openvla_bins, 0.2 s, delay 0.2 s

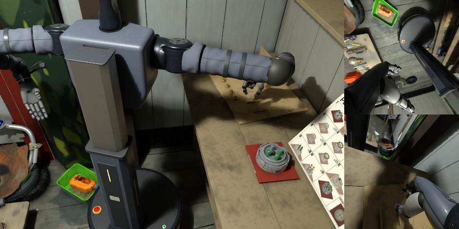R 366 -98 1398, 0 73 68, -91 -27 30, 16, tips 15 25 124, 15 69 125, 6 43 74, -10 40 66, -21 39 60. L -575 -33 1333, 59 61 -52, 9 -70 -71, 96, tips 15 12 123, 21 -106 124, 4 -106 125, -13 -107 122, -28 -104 102. Base. Camera 1798, -1 -73 -69

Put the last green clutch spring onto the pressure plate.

121 103 157 129 136 134 44 128 128 128 128 128 128 128 128 128 128 128 128 128 128 128 128 128 128 128 128 128 255 128 128 128 128 128 128 128 128 128 128 128 128 128 128 128 128 128 128
